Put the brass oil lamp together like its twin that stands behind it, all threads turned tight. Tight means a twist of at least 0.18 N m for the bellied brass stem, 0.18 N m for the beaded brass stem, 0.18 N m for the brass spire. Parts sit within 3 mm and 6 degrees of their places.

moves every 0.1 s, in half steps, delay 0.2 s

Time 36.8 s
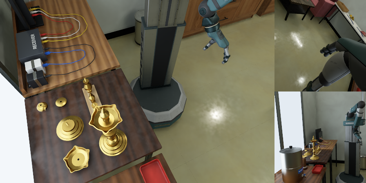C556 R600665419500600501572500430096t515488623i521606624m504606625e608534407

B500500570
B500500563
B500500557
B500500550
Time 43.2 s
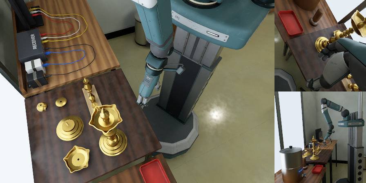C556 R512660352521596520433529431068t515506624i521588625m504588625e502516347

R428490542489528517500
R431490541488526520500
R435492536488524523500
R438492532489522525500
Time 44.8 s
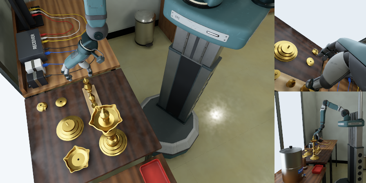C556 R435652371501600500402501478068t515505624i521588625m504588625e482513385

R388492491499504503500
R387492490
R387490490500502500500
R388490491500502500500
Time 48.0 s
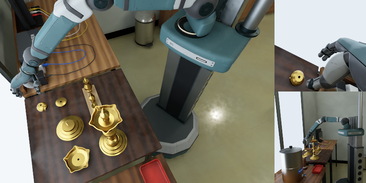C556 R373679365500600500402500482068t515505624i521588625m504588625e470572387

R500538500e500538500
R500538500e500538500
R500534500e500536500
R500536500e500538500
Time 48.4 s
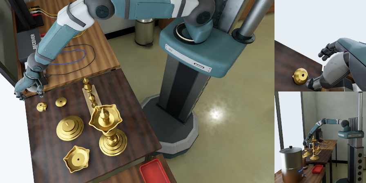C556 R373687365500600500402500482068t515505624i521588625m504588625e470580387

R500540500e500542500
R500542500e500542500
R500536500e500536500
R500526500e502528499
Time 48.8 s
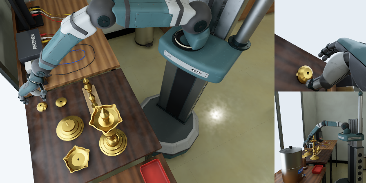C556 R373695365500600500402500482068t515505624i521588625m504588625e470589387

R500514500
hold
hold
hold
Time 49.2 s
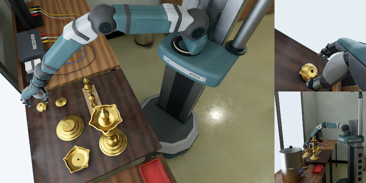C556 R373700365500600500402500482068t515505624i521588625m504588625e470595387

hold
R501526502
R501548502
R501552502
R500536500500500500500
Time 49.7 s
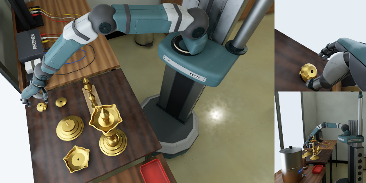C556 R373702366500600500402500482068t515505624i521588625m504588625e470596387

R501520502
R500506500
hold
Rt500506500i500494500m500495500
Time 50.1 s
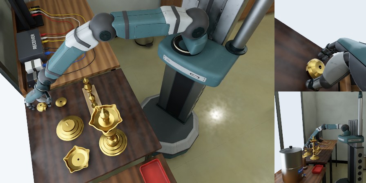C556 R373710366500600500402500482068t515505624i521588625m504588625e469603387

hold
Rt500506500i500495500m500495500
Rt500505500i500495500m500495500
Rt500504500i500495500m500495500
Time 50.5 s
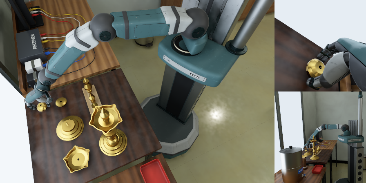C556 R373710366500600500402500482058t515510624i521583625m504584625e469603387

Rt500499500i500495500m500495500
Rt500499500i500495500m500495500
Ri500499500m500498500
Rt500508500i500497500
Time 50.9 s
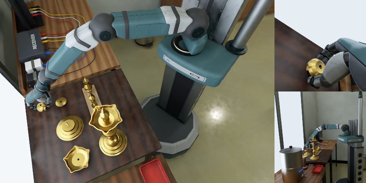C556 R373710366500600500402500482051t515512624i521578625m504578626e469603387

Rt501517499i500493499m500497499
Rt501522497i500488498m500494498
Rt501519497
Rt501520496i499485497m500491498
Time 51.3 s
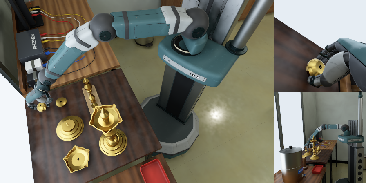C556 R373710366500600500402500482047t515515625i521577625m504577626e469603387

hold
hold
R510470494
R524442485500498500500
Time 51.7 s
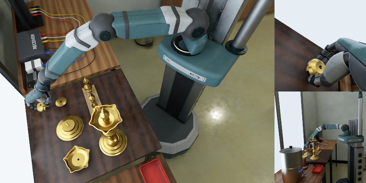C556 R373710366500600500402500482046t515516624i521576625m504577625e469603387

R550438466501492502500t501518497i500487498m501490498
R575454449500488500500t501511498i500493499m500494499
R588462440500488500500t501508499i500495500m500494500
R574470448500490500500t499493504i500503503m500499502
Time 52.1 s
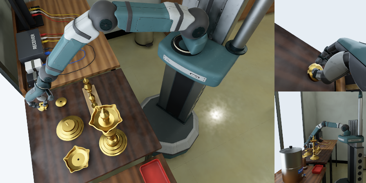C556 R381700361500600500402500479015t516535621i521561623m504567623e471591385

R539486471t498493504i500503503m500499502
R510498490501498497500t499496503i500500502m500497501
Rt499503500i500495500m500496500
Rt500505500i500494500m500495500
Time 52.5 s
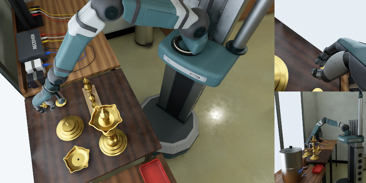C556 R393695353499600500404499473016t515532624i521562625m504564625e477577380

Rt500505500i500494500m500495500
R500500500t500504500i500494500m500495500
Rt500504500i500494500m500495500
R496500505t500493500i500504500m500505500
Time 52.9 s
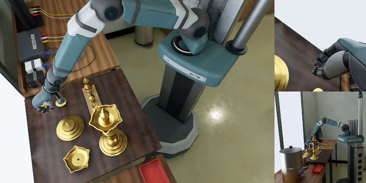C556 R392695353500600500404500473005t515537624i521555626m504558625e477577380

R474502519500504500500t500481500i500521501m500516500
R448504538500508500500t500471500i500530500m500530500
R426506552500512500500t500474500i500529499
R422508557500512500500m500516500
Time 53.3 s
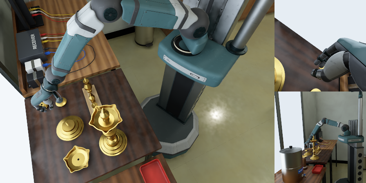C556 R389695355500600500403500475024t515527625i521565627m504567625e476579381

R438518546499510503500
R464528529
R484522513501502502500
hold
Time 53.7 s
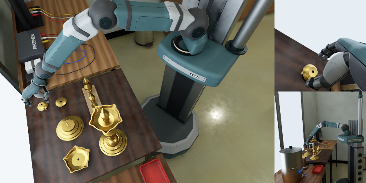C556 R375698365500600500402500482067t515506625i521588625m504588626e471590386

hold
hold
R501516502
R502534503
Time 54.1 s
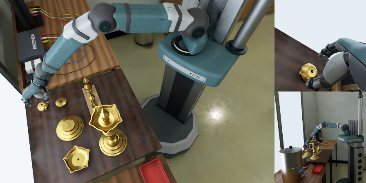C556 R374700366500600500402500482068t515505625i521588625m504588626e470594387

R501542502
R500538500
R500528500
R500520500
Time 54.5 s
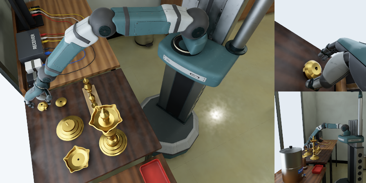C556 R374707366500600500402500483068t515505625i521588625m504588626e470598387

R500512500
R500504500
Rm500501500
Rt500505500i500495500m500495500
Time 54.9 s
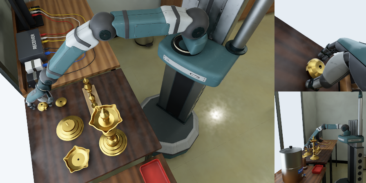C556 R374710367499600500402500483068t515505625i521588625m504588625e469602387

hold
Ri500495500
Rt500504500i500495500m500495500
Rt500504500i500495500m500495500
Rt500504500i500495500m500495500
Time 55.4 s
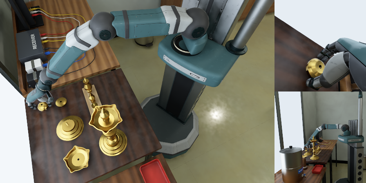C556 R374710367500600500402500483060t515508625i521583625m504584625e469602387

Rt500504500i500495500m500495500
Rt500504500i500495500m500495500
Rt500505500i500495500m500495500
Rt500501500i500499500m499500500
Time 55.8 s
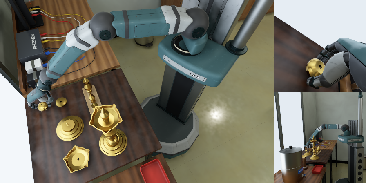C556 R374710367500600500402500483052t515511624i521578625m504578625e469602387

Rt500509499i500495499m500498499
Rt501517498i500491498m500496499
Rt501521497i500487498m500494499
Ri500488498m500494498
Rt501521496i500486497m500492498
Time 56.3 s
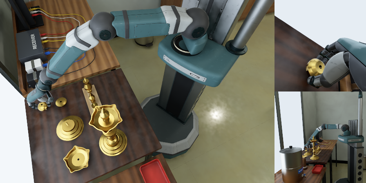C556 R374710367500600500402500483048t515513624i521575625m504576625e469602387

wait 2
R500496500
R500490500
R500484500
R500484500
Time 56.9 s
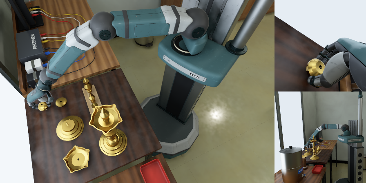C556 R374710367500600500402500483046t515514624i522575625m504575625e469602387

R500490500
R500494500
hold
hold
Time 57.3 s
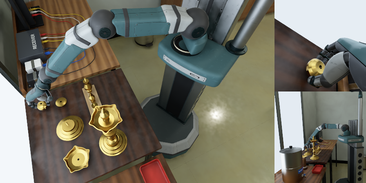C556 R374708367500600500402500483046t515514624i522575625m504575625e470600387

R509468495
R521440484500498500500
R549436464500494500500
R574456448500490500500t502521497i499487498
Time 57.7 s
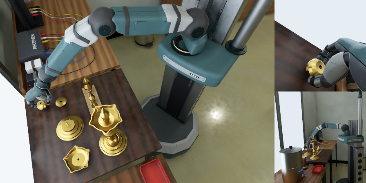C556 R375704366500600500402500482046t515514624i522575625m504575625e470597387

R586468436500486500500
R589470434502486499500
R589470434501486497500
R589472434501484497500
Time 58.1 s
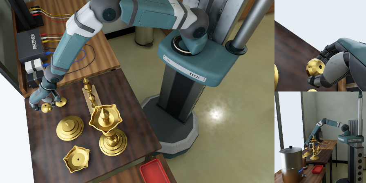C556 R390695355499600500403499475046t515514624i521575625m504575625e475580382

R589472434500484500500
R586474436500484500500
R566492450499488498500
R541512466501492497500
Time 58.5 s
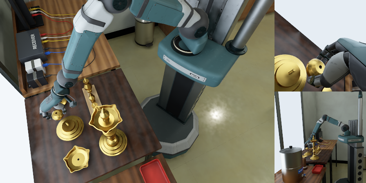C556 R409689342499600500407499464046t515514624i521575625m504575625e483567376

R518516483
hold
hold
hold
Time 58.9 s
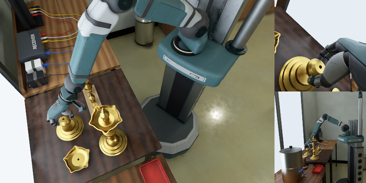C556 R416690336500600500409500459046t515514624i521575625m504575625e487564372

R502506499
R502512499
R502514499
R500512500
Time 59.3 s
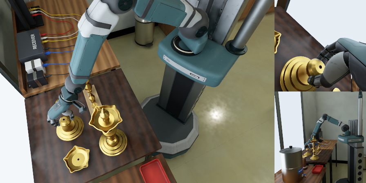C556 R417691336500600500409500459046t515514624i521575625m504575625e486565372

R500510500
R500508500
hold
R500502500
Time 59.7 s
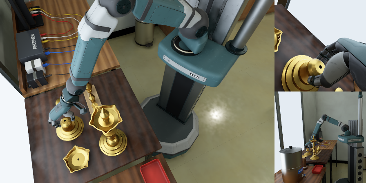C556 R417694336500600500409500459046t515514624i521575625m504575625e485567371

hold
hold
R500508500
R501518502
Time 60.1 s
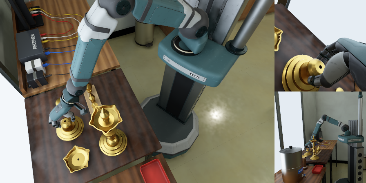C556 R417694336500600500409500459046t515514624i521575625m504575625e485568371

R500524500
R500522500
R500518500
R500514500t502516498i499490498m501494499
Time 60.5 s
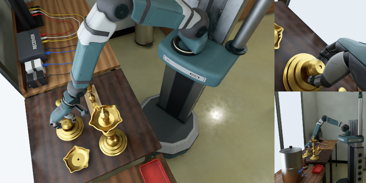C556 R416698336500600500409500459046t515514624i521575625m504575625e484570370

Rt501505500i500496500m500498500
Rt500499500i500501500m500501500
Rt500497500i500503500m500503500
Rt500496500i500505500m500505500
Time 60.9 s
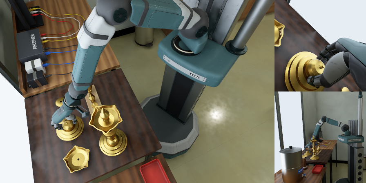C556 R417701336500600500409500459048t516513624i521575626m504575625e483573370

Rt500493500i500510500m500509500
Rt500497500i500508500m500507500
Ri500504500
Rt500502500
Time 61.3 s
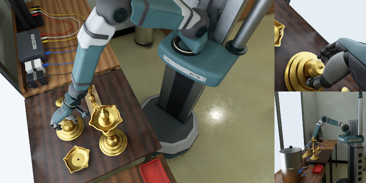C556 R417701336500600500409500459061t515507625i521583626m504583625e483572370

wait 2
R500470504
R502440512500502500500t500506500i500495500m500495500
R513432541500506500500t500505500i500490500
R523442570500510500500t500505500i500495500m500495500
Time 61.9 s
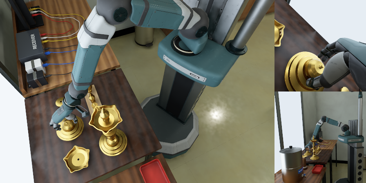C556 R417699336500600500409500459062t515508624i521585626m504585625e483571370

R526454588500514500500t500504500i500495500m500495500
R528462596500516500500t500504500m500495500
R529466598500518500500t499504500
R529466598502518499500t500502500i500497500m500499500
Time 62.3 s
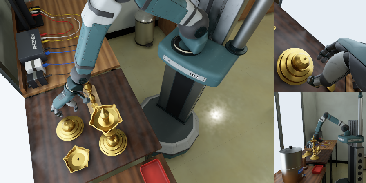C556 R420686349499600500406499465049t516514625i521578626m504579625e489558378

R528466601501518497500t500507499i500494499m500497499
R528466601502520499500t500501500i500500499m500499500
R528466601500520500500i500502500
R526470596500520500500m500501500
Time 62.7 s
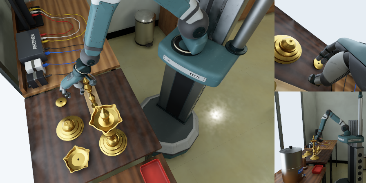C556 R427679369500600500402500478041t515519624i521573626m504575625e494548388

R520492573502516499500m500501500
R513512548502510499500
R504514523
hold
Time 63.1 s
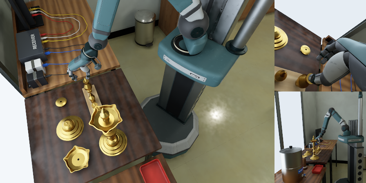C556 R432674387499600499400499492042t515519624i521575626m504575625e500542397

hold
hold
R499524503
R499546503
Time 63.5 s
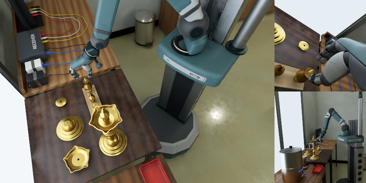C556 R433675390500600500400500493042t515519624i521575626m504575625e499543398

R499556503
R500554500
R502544499
R500528500
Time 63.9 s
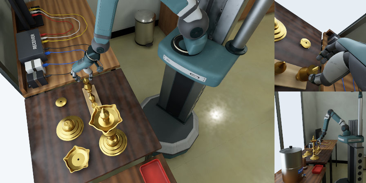C556 R433683390500600500400500493042t515519624i521575626m504575625e493548398

R500514500
hold
R500500500
R500500500499502498500t500505500i500494500m500495500
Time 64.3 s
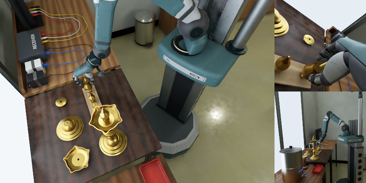C556 R433690390500600500400500493042t515519624i521575626m504575625e488553398

hold
R500500500500500500500t500505500i500494500m500495500
R500498500t500505500i500494500m500495500
Rt500504500i500494500m500495500
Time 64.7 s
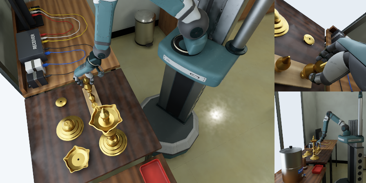C556 R433690390500600500400500494035t515522625i521571626m504572625e488553398

Rt500504500i500494500m500495500
Rt500505500i500494500m500495500
Rt500505500i500494500m500495500
Rt499500500i500494500m500495500
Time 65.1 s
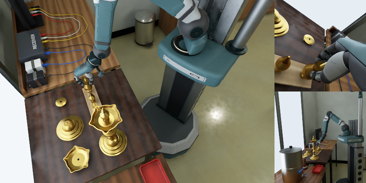C556 R433690390500600500400500494023t515527625i521564626m504566625e488553398

Ri500499499m500495500
Rm500495500
Rm500495500
Rt501507498i499495499m500499499
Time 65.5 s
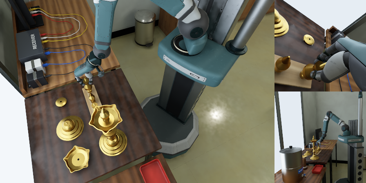C556 R433690390500600500400500494018t515527625i521559626m504560625e488553398

Rt501513497i499491498m500498498
Rt501514497i499491498m501497498
hold
hold
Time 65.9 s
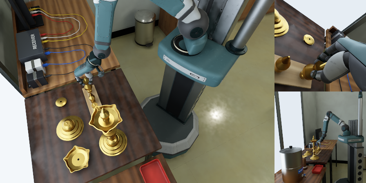C556 R433690390500600500400500494015t515529624i521559626m504559625e488553398

Rt501511497i500491497m500496498
hold
R500496500
R500468500
R499434494500498500500t501512497i499491497
R494410476500494500500t501513496i499490496m500495498
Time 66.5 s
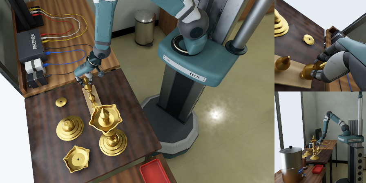C556 R433689390500600500400500494015t515529624i522559626m504559625e488553398

R488408454501488502500t501515496i499488496
R477432426501480502500
R473462405502476503500
R469484394502474503500t502515496
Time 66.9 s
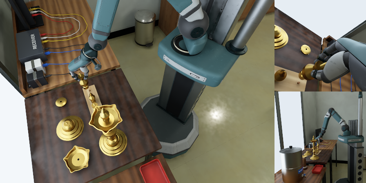C556 R431672384499600501401499488014t515530624i522558626m504558625e499543396

R468494389502474503500
R469498387502476503500
R472498388502476503500
R472498388500478504500
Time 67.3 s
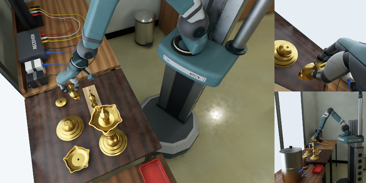C556 R424669362497600502405498469014t515530624i522558626m504558625e500543388

R473500394500480504500
R479514420500484504500
R489524451
R496518477498496501500
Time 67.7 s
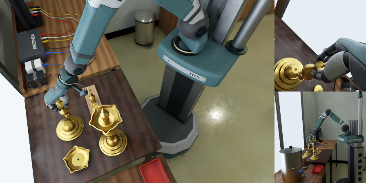C556 R418670340494600503411496455014t515530624i522558626m504558625e497549378

hold
Ri498487495
R501498502
hold
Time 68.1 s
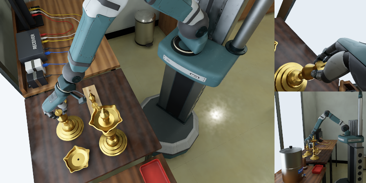C556 R417673336493600502412495453014t515530624i522558626m504558625e494553375

R501498502500500500500
hold
hold
hold
R498504501
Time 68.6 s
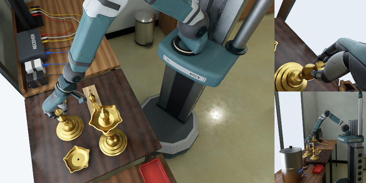C556 R417673336493600502412495453014t515530624i521558626m504558625e494553375

R497512502
R497514502
R498510501
R500508500
R500508500
